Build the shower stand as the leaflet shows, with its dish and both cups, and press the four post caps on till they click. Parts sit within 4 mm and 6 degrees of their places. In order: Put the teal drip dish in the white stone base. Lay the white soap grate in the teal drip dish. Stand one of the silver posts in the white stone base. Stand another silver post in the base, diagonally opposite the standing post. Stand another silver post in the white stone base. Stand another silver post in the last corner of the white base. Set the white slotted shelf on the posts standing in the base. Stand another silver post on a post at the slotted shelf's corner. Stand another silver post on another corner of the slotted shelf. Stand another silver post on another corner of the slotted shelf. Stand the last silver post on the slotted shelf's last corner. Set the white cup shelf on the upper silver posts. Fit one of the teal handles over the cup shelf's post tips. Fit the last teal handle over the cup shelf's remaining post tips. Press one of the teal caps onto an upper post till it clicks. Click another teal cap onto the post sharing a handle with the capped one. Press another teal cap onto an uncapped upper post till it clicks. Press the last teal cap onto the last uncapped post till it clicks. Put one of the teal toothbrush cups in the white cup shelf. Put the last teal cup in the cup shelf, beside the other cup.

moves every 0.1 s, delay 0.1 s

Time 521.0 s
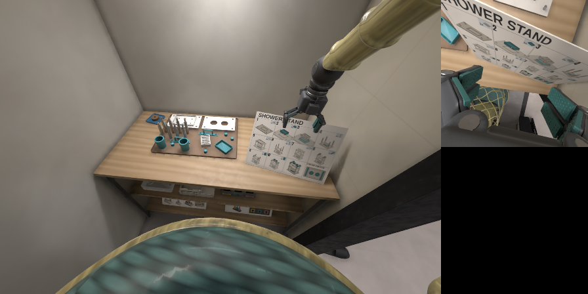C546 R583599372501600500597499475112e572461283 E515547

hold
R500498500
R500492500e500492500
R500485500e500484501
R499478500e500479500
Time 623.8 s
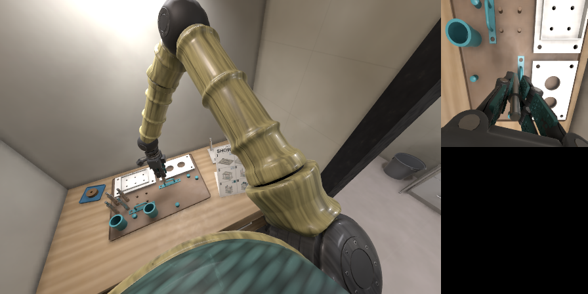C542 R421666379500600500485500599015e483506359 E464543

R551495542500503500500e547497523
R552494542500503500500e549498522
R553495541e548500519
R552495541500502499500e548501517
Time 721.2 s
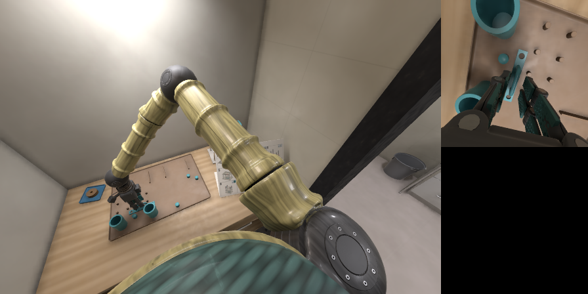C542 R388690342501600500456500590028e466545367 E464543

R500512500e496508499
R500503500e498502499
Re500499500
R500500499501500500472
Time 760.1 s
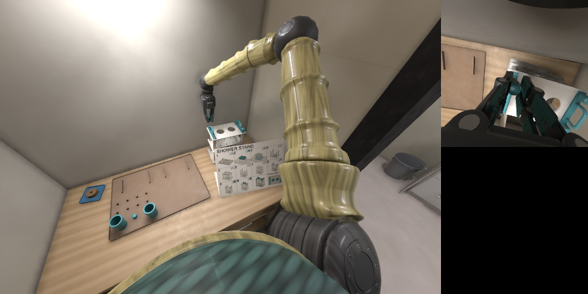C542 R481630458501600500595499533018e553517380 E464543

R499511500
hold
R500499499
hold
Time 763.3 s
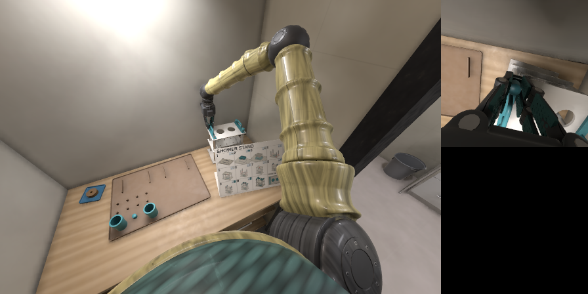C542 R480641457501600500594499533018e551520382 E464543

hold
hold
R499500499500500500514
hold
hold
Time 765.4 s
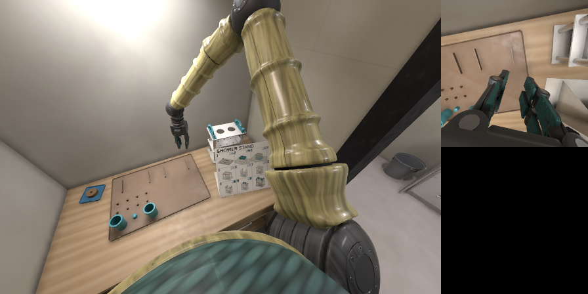C542 R440644404501600501600499491032e514499367 E464543

R461516448499516501500
R460516448499516501500
R460517448500517500500e444498472
R459516448500516500500
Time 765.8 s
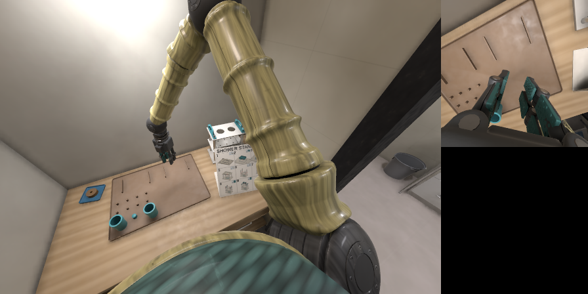C542 R422652382501600501594499466032e490497356 E464543

R460516448500515501500
R461517449500515501500
R461517449500514500500e452509466
R461517449500512500500
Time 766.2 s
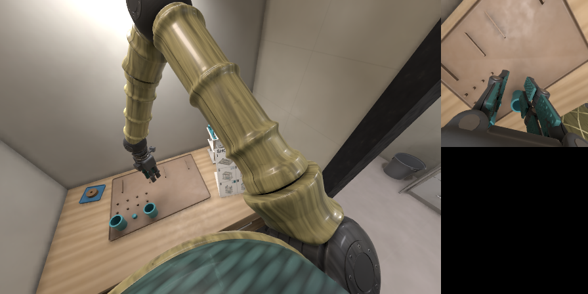C542 R405659360501600501584500446032e467499341 E464543

R461518449499511501500
R461517450500510501500
R465520456500508501500e463517468
R473525465500504500500e473523485
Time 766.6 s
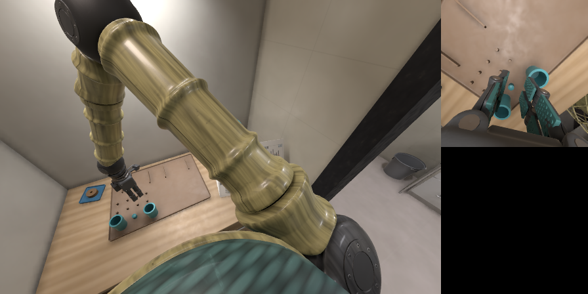C542 R389668338500600501575500434032e448506325 E464543

R482529477e483527502
R489529486e490527512
R493529492e493527515
R496529495500500501500e492526510
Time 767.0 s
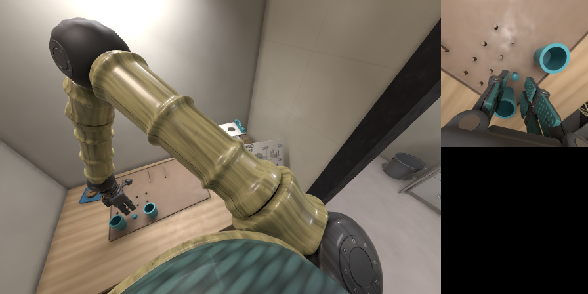C542 R382680330501600501575500433032e442518327 E464543

R498527497
R500524499
R501515501
R500506500
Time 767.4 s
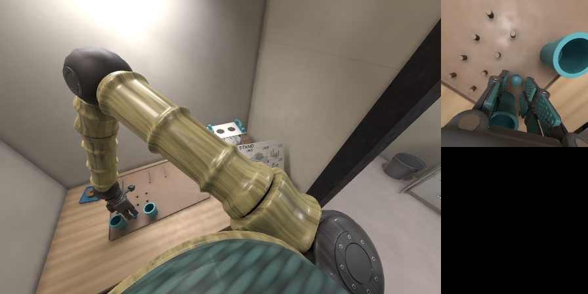C542 R382690330500600501575500433032e439526328 E464543

hold
hold
R501501500
R502507499
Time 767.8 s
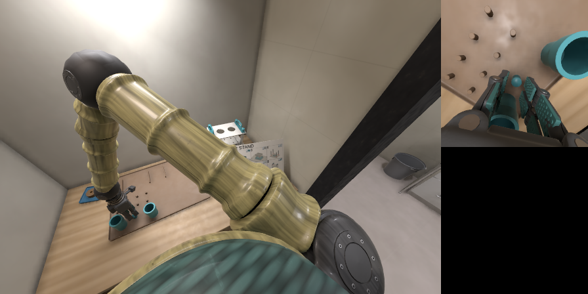C542 R382691330500600501575500433032e438526328 E464543

R504514498
R503518499500500499500
R501518500e497516507
R500511500
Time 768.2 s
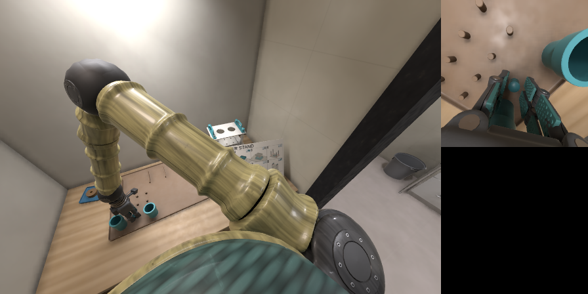C542 R383698330501600501575500433032e436532329 E464543

hold
hold
R500499499500500500468
hold
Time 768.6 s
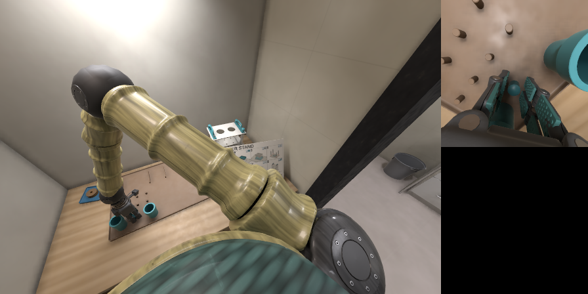C542 R383699330501600501575500433027e436533330 E464543

hold
hold
hold
hold
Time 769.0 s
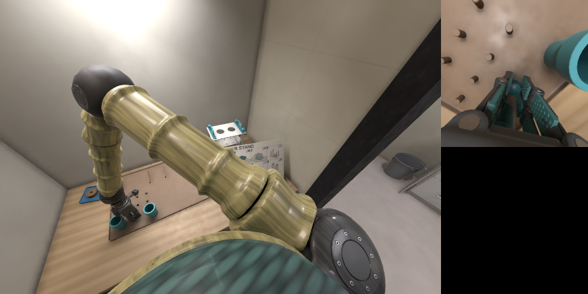C542 R383699330501600500575500433018e436533330 E464543

R500491500
R500480500
R500463500
R502451500e521462503
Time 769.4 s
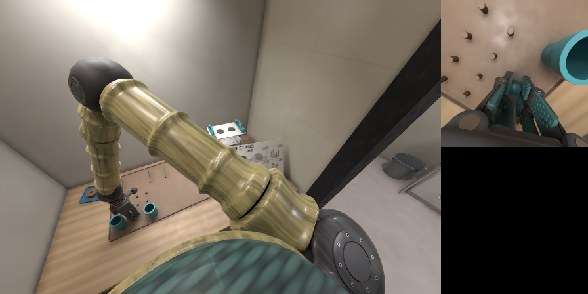C542 R383690329501600501575500433018e439525329 E464543

R506442506e529456507
R514441513e536454511
R524446523499497500500e543458519
R533456532499494500500e548466526
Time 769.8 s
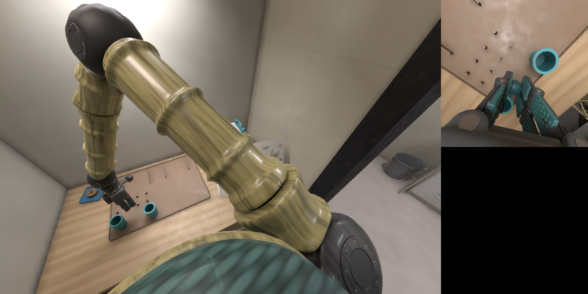C542 R389666335500600501576500435018e453506333 E464543

R541468539499491500500e550476532
R545476543500489499500e552482535
R546482544500487499500
R547483545500486499500
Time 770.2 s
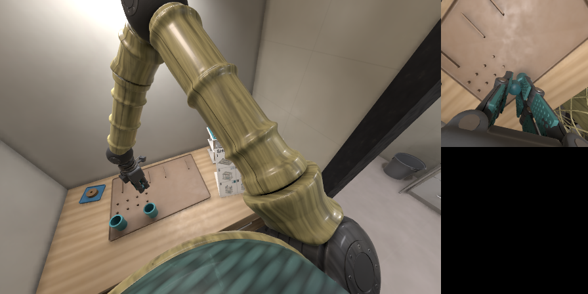C542 R407654353500600501585500448018e476497346 E464543

R547484544500485500500e558493533
R545483544500484500500e561496532
R546483545500483499500e562499529
R546483545500482499500e563501525
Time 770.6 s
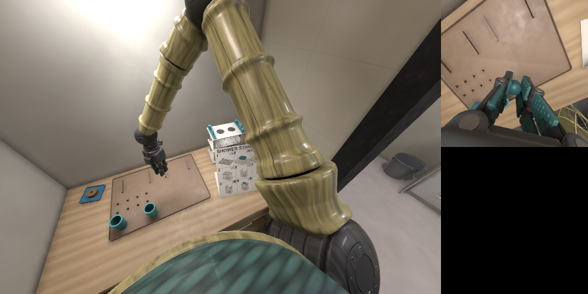C542 R427647372500600500595500469018e502495360 E464543

R546483544500482499500e564503522
R545483543501483500500e563505519
R545483544501483500500e563506516
R545484544500483499500e559508512
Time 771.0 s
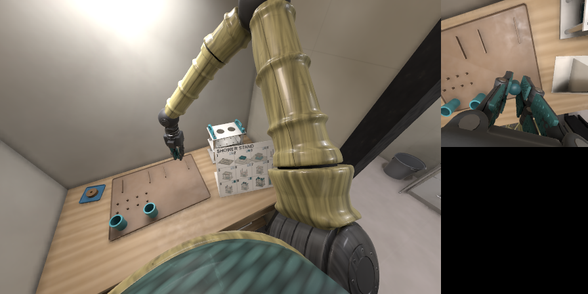C542 R447639391500600500600500495018e531497368 E464543

R545483545500484499500e559510509
R545483544500485499500e557511506
R545483544501486499500e553512504
R544483544501487500500e549512501
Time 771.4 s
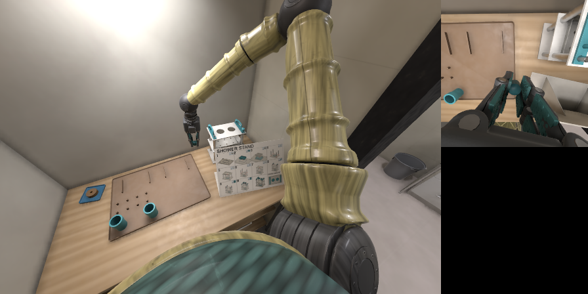C542 R467632410500600500598500519018e556502371 E464543

R541485541501489500500e541512500
R537487536500492499500e534511499
R530490530500495499500e524508499
R524494525e517507500
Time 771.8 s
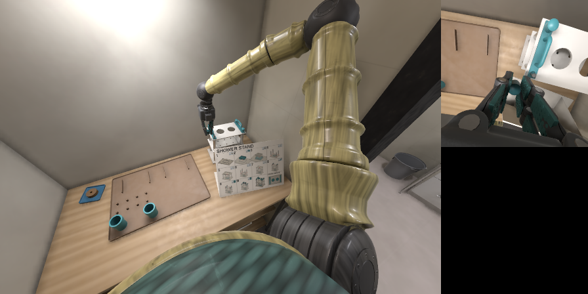C542 R484626426500600499595500531018e572507371 E464543

R517504518501499499500e509508502
R512513512
R506518506
R502517502
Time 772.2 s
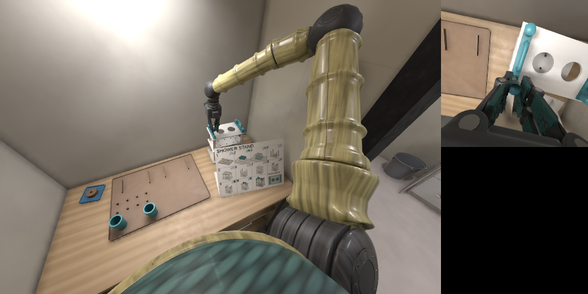C542 R490630432501600500595499532018e574511372 E464543

R499511499
R499503499
hold
hold
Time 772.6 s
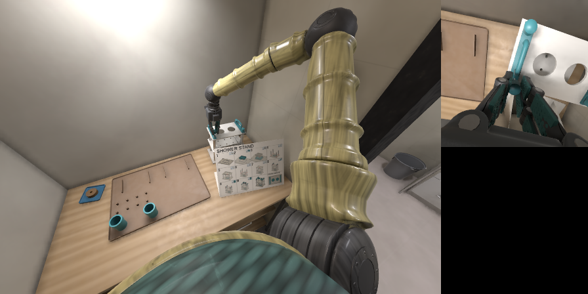C542 R490633432501600500595499532018e574512373 E464543

hold
R499502498
R498503496
R498504496
R499504497
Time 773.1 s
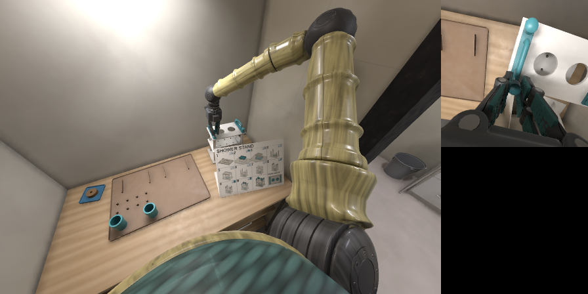C542 R490634431501600500595499532018e573512373 E464543

R499505498
R499505499
R500505499
R500505499e502504502
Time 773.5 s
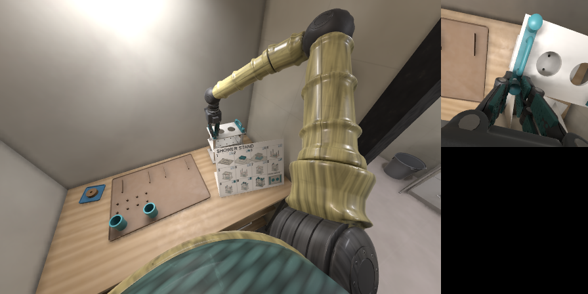C542 R489637431501600500595499532018e572512374 E464543

R500505499
R500505499
R499505500
R499505499
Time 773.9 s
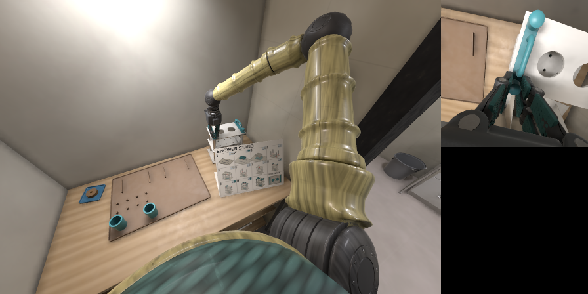C542 R490639431501600500595499532018e572514375 E464543

R500505499
R500505499
R500507499
R500510500
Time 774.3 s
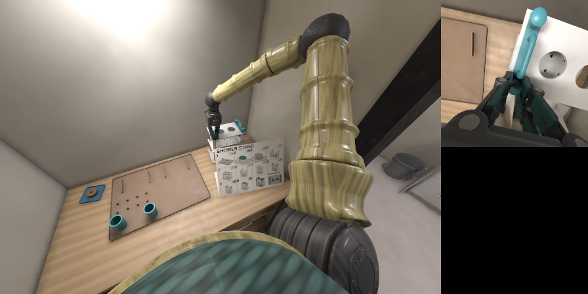C542 R489640431501600501595499532018e571514375 E464543

R500512500
R500501501500500500500
hold
R500501500
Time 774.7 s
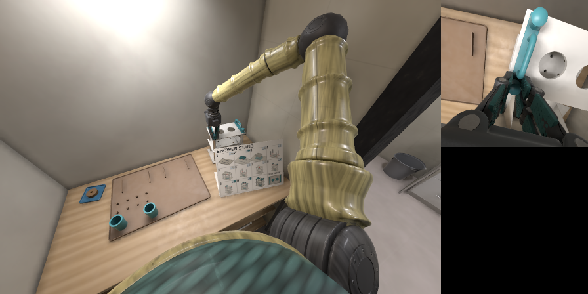C542 R489641431501600501595499532018e571514375 E464543

hold
hold
hold
R500501500499500500514
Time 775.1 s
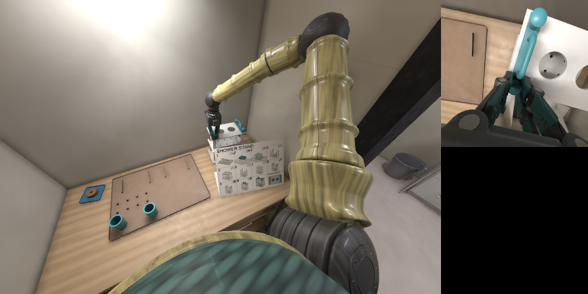C542 R489641431501600501595499532018e571514375 E464543

R500501499
hold
hold
R499498499
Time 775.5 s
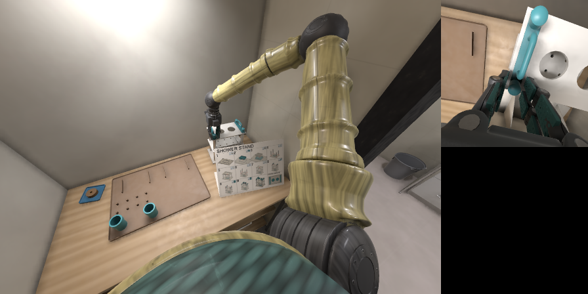C542 R490641431501600500595499532032e571514375 E464543

R499492499
R499483499500500500540
R493473492500500500540e504487492
R484468481500500500540e500482490
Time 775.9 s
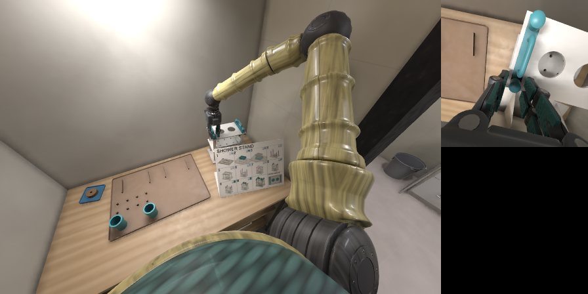C542 R489636430501600500595500532046e572511373 E464543

R472480467500500500520e487481492
R462500456e473484497
R457512451e463488500
R458515452e460489500
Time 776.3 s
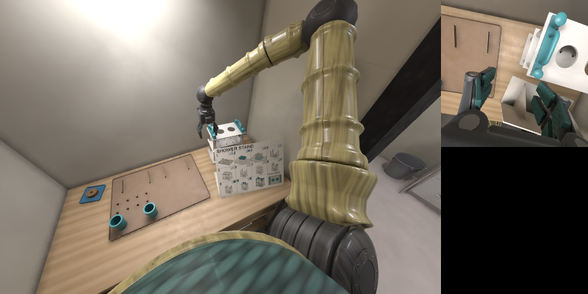C542 R476631415501600500595499532078e562504371 E464543

R459516451500500500500e457491500
R458515450e453492499
R458516450e451493498
R457516450e449494496
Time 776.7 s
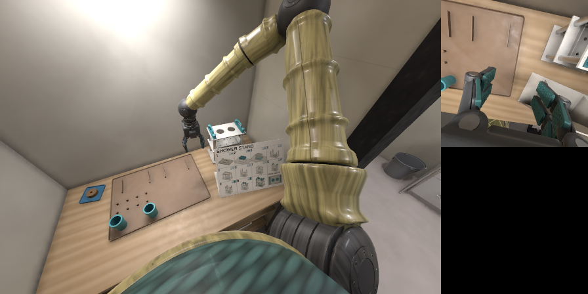C542 R458638395501600501595499532078e541499370 E464543

R458516451e447496494
R458515451e446498491
R458516450e444499489
R458516450e443501487
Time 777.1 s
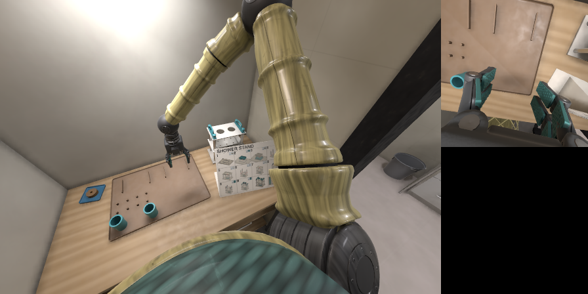C542 R440645373501600501595499532078e516498366 E464543

R458515452e443503484
R458516452499501501500e444505482
R459517453e445507480
R459519453e445510478
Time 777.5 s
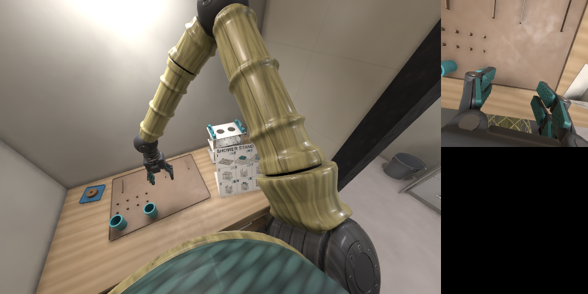C542 R421653352501600501595499531078e491500358 E464543

R466521461e452513481
R475525471e460516486
R484527481e468517490
R490528488e473518493
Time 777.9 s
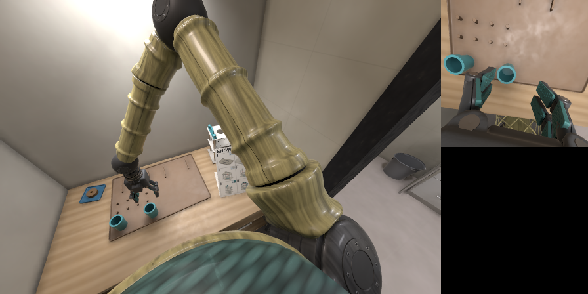C542 R408663337501600500595499531078e473506352 E464543

R494528494e478518495
R497529496e480519496
R498526498e483517497
R500521500e486514498
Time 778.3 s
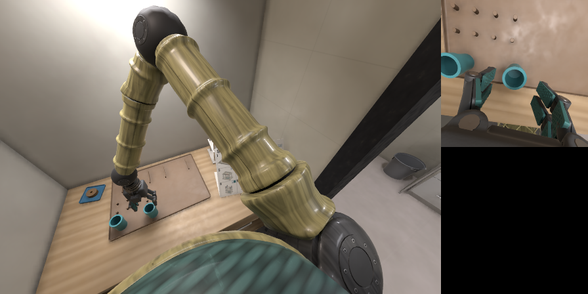C542 R406675334501600500595499531078e464514350 E464543

R500513500e492508499
hold
hold
hold
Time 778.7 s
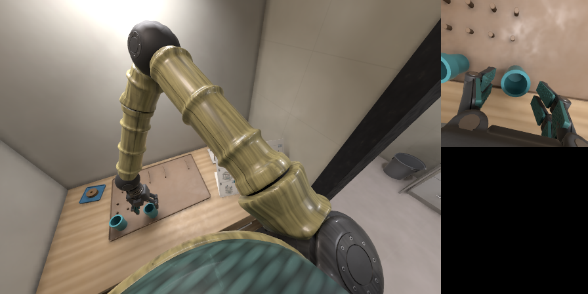C542 R406680334500600500595500531078e462516350 E464543

R501506501501500499500
R502513502
R501516501
R500514500
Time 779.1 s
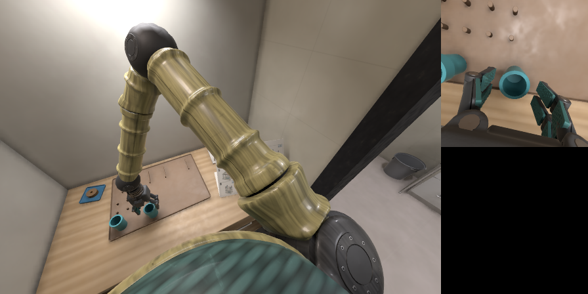C542 R406684334501600501595499531078e459519349 E464543

R501508500
hold
hold
R500500499500500500472
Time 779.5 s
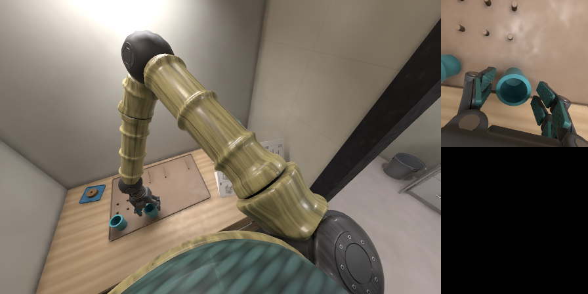C542 R406687334501600501595499531078e457520348 E464543

hold
hold
hold
hold
hold
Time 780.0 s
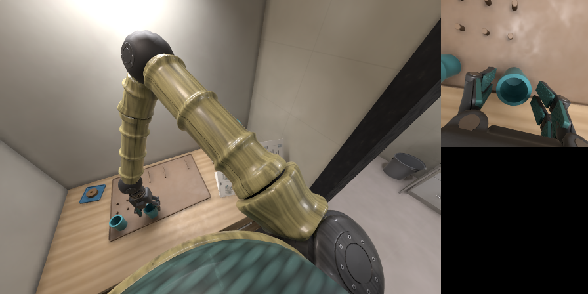C542 R406687334501600501595499531060e457520348 E464543

R500500500
hold
R500500500500500500492
hold
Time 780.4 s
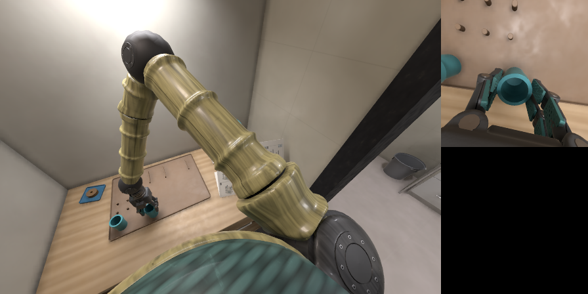C542 R406687334501600501595499531056e457521349 E464543

hold
R500491500e506494502
R500479500e513486503
R500462500e522475504
R500449500e531467505
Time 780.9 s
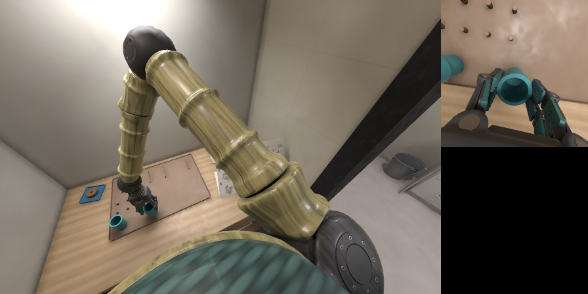C542 R406680334501600501595499531056e463514349 E464543

R502440502e540463506
R506436506500500500500e546463507
R515439516e554465511
R524446526499502500500e559471514
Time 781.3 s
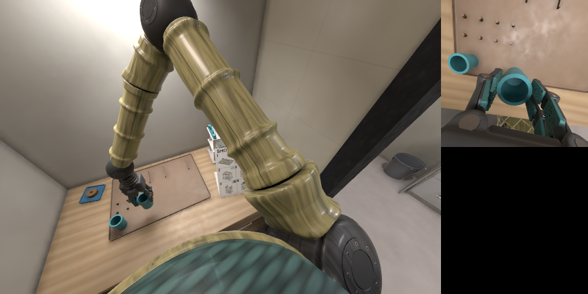C542 R408654337500600502595499531055e482498351 E464543

R534460536499507500500e559479515
R540471544500511499500e557484514
R544479548500514499500e555488513
R545483548500515499500e552491511
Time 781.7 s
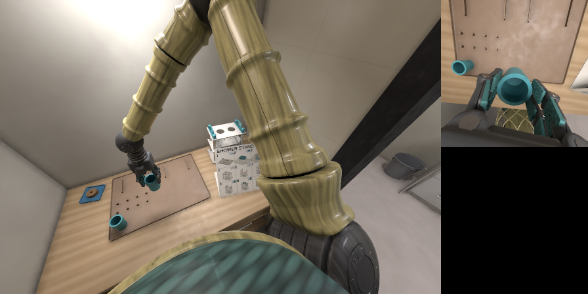C542 R423638353500600501598500520055e507490357 E464543

R546485549500516499500e551492508
R546485549500517499500e549494505
R545485548500518499500e547494503
R545485549501520499500e545495502
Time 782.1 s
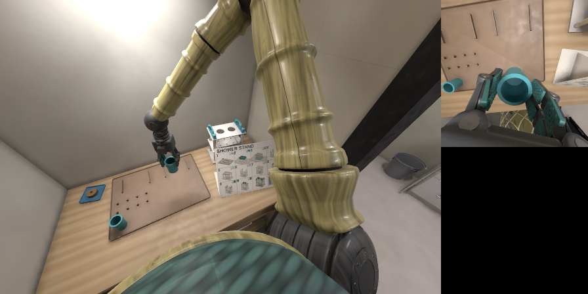C542 R443631374500600500600500496056e529487360 E464543

R544485549501520499500e542496500
R544485549500520499500e539498499
R545485549500520500500e537498497
R545485550501521500500e535499497
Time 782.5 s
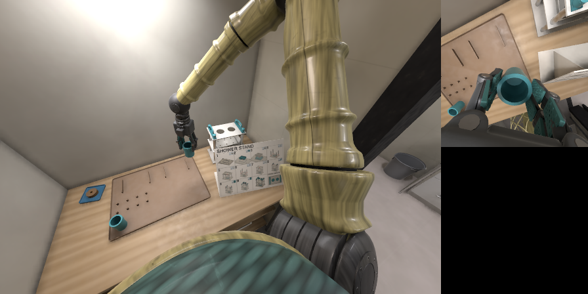C542 R462624395501600500594499466055e548487360 E464543

R545485549501520499500e532501497
R545485549501519499500e529503498
R545485549501519499500e526504498
R545485550500518499500e523504499
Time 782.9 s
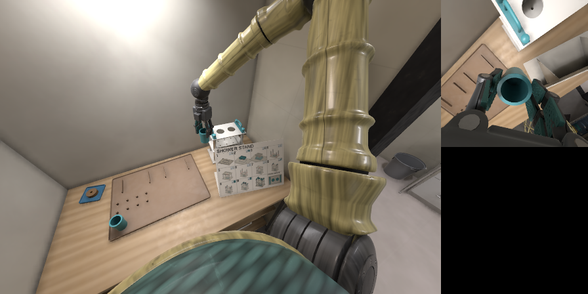C542 R482617416500600501580500441055e562488359 E464543

R545485550500517499500e520506501
R544485549501515499500e518507502
R542486547501513499500e516508503
R539488543501511499500e513510504
